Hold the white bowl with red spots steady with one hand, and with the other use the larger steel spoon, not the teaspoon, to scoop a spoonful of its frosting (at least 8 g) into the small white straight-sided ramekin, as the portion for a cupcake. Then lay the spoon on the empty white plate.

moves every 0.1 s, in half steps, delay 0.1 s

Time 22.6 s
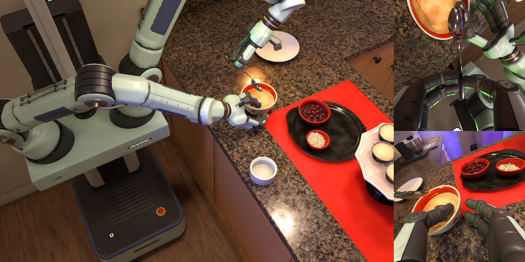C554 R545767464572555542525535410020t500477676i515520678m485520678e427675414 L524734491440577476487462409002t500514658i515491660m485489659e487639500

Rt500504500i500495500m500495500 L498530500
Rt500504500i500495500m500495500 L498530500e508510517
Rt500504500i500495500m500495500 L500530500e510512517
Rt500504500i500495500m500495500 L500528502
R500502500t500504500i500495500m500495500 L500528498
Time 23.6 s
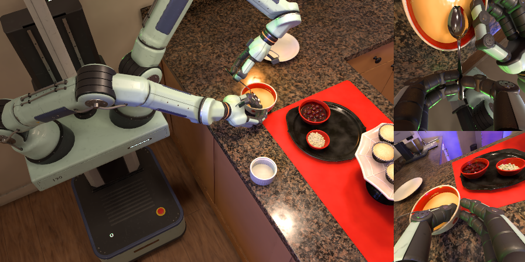C554 R546767464572555542525535410002t500485677i515510678m485510678e427675414 L524750491440576476487461409002t500514658i515491660m485489659e493645506

Rt500508497i500494498m500494498 L500528500
L500528500
Rm500495498 L502526502499500496500t500497499i500501501m500503499
L506520501501500494500
L512514502503500490500
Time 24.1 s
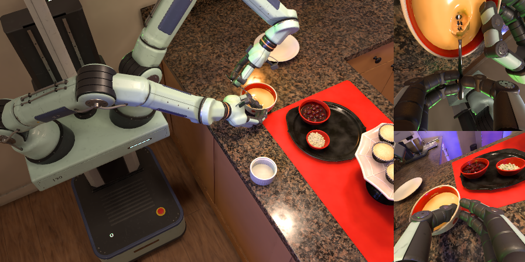C554 R546767464572555542525535410000t500486676i515509678m485509677e427675414 L524757491441577476487461409002t500514659i515491660m485489659e496647508

L517508504504500485500
L515502506506500481500
L511496505505500477500
L502486502504500471500
L492478499504500469500
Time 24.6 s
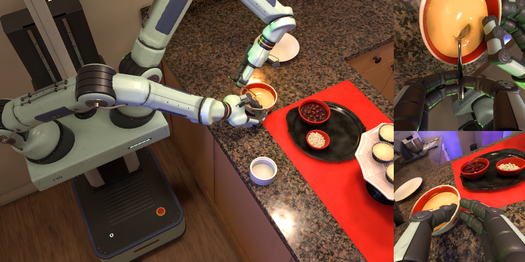C554 R546767464572555542525535410000t500486676i515509678m485509677e427675414 L528759492452585479482467407001t500514659i515491661m485489660e492644505

L483474496502498471500
L481474494503498475500
L479472497503500477500
L479472495501500480500
L479474495502500482500e445476436
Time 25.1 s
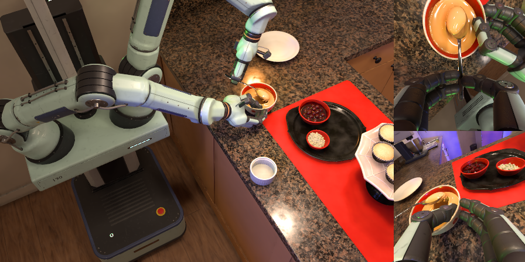C554 R546767464572555542525535410000t500486676i515509678m485509677e427675414 L524753491475595481475475406001t500514659i515491661m485489660e475632490

L483480496502500484500
L490488497
hold
hold
hold
